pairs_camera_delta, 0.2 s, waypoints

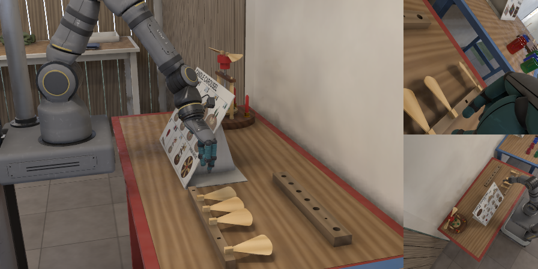R 11 72 1130, 1 94 33, 45 29 -84, 9, tips 12 24 104, 13 55 105, 5 36 63. Base. Camera 594, -2 -94 -34

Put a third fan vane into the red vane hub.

position x=+13 y=+77 z=-40 rotation rx=+0.2 ry=+11.2 rz=+3.2 grip=-1 thumb thumb_x=+0 thumb_y=+1 thumb_z=+0 index index_x=+0 index_y=+0 index_z=+0 middle middle_x=+1 middle_y=-1 middle_z=-1 | base forward=+0 left=-1 turn_left=+0.0
